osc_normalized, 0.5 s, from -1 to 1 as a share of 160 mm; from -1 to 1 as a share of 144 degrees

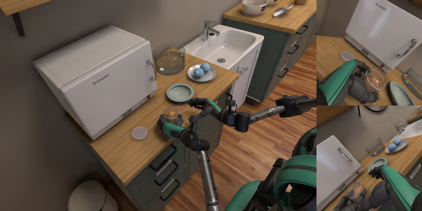R 528 69 86, 72 64 -29, 66 -75 0, 88, tips 15 -5 124, 21 98 126, 4 98 126, -13 99 122, -28 99 105. L 595 135 49, 67 -67 -32, -71 -71 -2, 62, tips 16 -6 125, 21 -82 125, 4 -84 125, -13 -81 122, -28 -77 109. Camera 174 521 727, 55 -42 -72, -70 -71 -11

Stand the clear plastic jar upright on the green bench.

[0.002, -0.001, -0.003, 0.000, 0.000, 0.000, -0.82, 0.000, 0.000, 0.000, 0.000, 0.000, 0.000, 0.000, 0.000, 0.000, 0.000, 0.000, 0.000, 0.000, 0.000, 0.000, 0.000, 0.000, 0.000, 0.000, 0.000, 0.000, -0.76, -0.005, 0.073, -0.006, 0.002, -0.089, 0.000, 0.000, -0.093, 0.001, 0.000, -0.090, 0.002, 0.006, -0.095, -0.012]
